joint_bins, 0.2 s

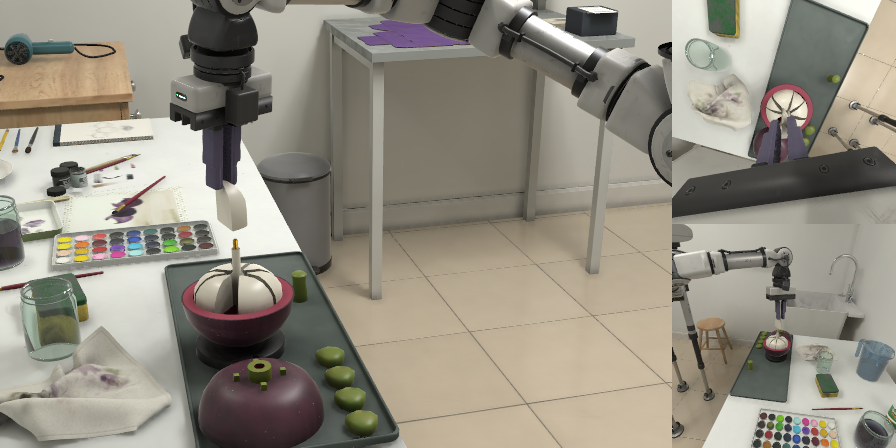R joints 42 112 -86 84 106 -96 89, 807 6 224, 7 -7 -99, -72 -70 0, 10. Torso joints 525. Camera 694 1032 568, -2 -93 -37, -100 2 -1

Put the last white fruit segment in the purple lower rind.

113 132 116 124 134 129 212 19 127
